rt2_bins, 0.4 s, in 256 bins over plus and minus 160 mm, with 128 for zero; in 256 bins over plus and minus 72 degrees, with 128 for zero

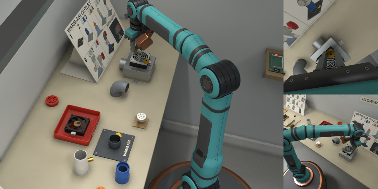R 506 -423 113, 0 0 -100, -49 -87 0, 24. Camera 187 1046 1326, 12 -69 -71, -96 -25 8

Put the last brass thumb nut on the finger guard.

0 127 128 129 128 128 139 163
